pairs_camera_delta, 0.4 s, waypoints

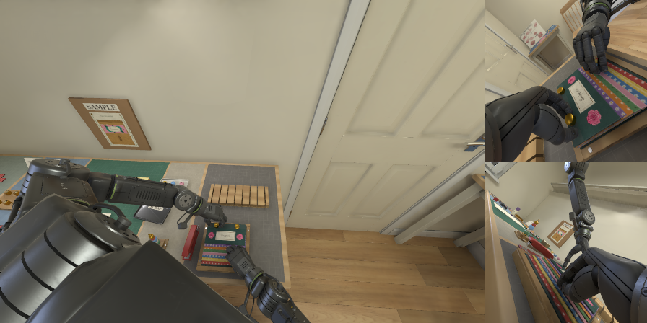R -52 332 653, -43 18 88, -51 -86 -7, 0, tips 8 36 101, 17 36 103, 3 43 106, -10 42 102, -23 40 92. L -104 245 722, -2 69 72, -100 1 -4, 23, tips 12 -21 105, 20 -56 105, 5 -57 105, -8 -34 53, -18 -33 48. Base. Head 33 46. Camera 739, 0 -69 -72

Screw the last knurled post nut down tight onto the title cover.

R: position x=+0 y=+1 z=+1 rotation rx=-0.4 ry=+0.5 rz=-0.3 thumb thumb_x=+1 thumb_y=+1 thumb_z=+0 index index_x=-1 index_y=-2 index_z=-1 middle middle_x=+0 middle_y=-5 middle_z=-2 ring ring_x=+0 ring_y=+0 ring_z=+0 little little_x=+0 little_y=-1 little_z=-1 | L: position x=+5 y=+1 z=-3 rotation rx=-0.1 ry=-21.5 rz=-24.7 grip=-1 thumb thumb_x=+0 thumb_y=+0 thumb_z=+0 index index_x=+0 index_y=+0 index_z=+0 middle middle_x=+0 middle_y=+0 middle_z=+0 ring ring_x=+0 ring_y=+0 ring_z=+3 little little_x=+1 little_y=+1 little_z=+2 | base forward=+0 left=+0 turn_left=+0.0
